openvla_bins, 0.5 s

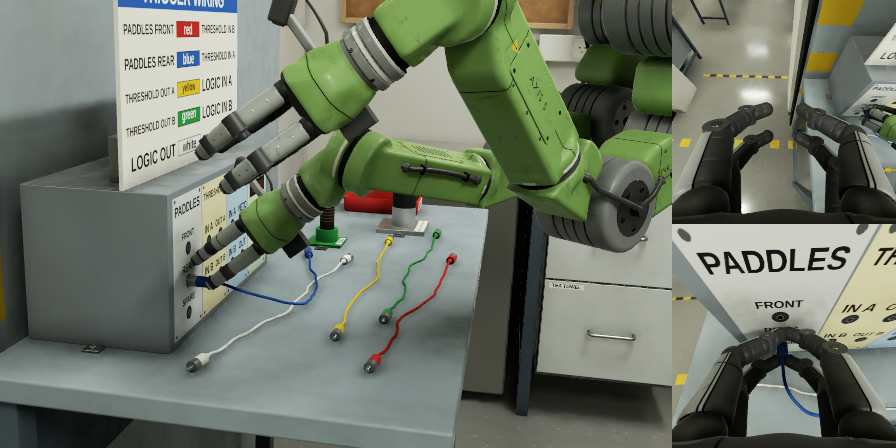R -168 58 1107, -77 55 32, 23 -22 95, 0, tips 18 -2 145, 18 6 146, -18 7 146, -18 -11 146. L -98 -57 762, -79 53 30, 21 -23 95, 25, tips 18 21 146, 18 -20 146, -18 -20 146, -18 20 146. Base. Camera 1300, 3 -97 -23

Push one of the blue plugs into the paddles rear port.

135 129 126 128 128 128 0 128 104 145 128 156 155 128 154 154 128 103 152 126 129 128 128 128 128 52 128 128 128 128 128 128 128 128 128 128 128 128 128 128 128
